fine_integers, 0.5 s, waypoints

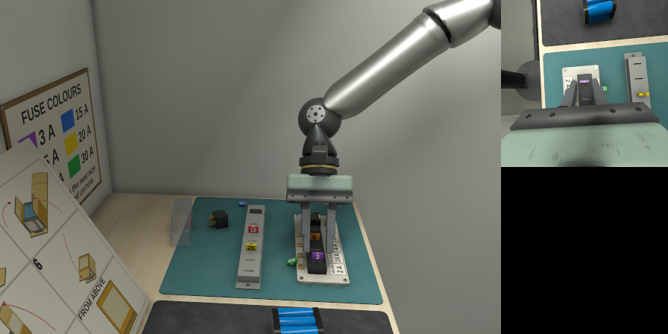R 530 -104 45, 0 51 -86, 100 1 0, 28. Camera 603 585 464, 6 -93 -37, -100 -7 1
52999,-10402,4480,-19140,-19253,-5206,2780

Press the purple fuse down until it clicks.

52944,-9426,5559,-22120,-22226,-23,2780
